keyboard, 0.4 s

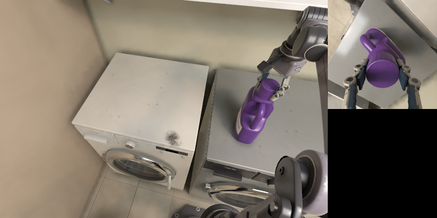R 338 462 403, 1 100 -1, -40 1 92, 56. Camera 729, -2 82 58, 100 3 0

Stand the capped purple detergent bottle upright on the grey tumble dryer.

> f9 x9
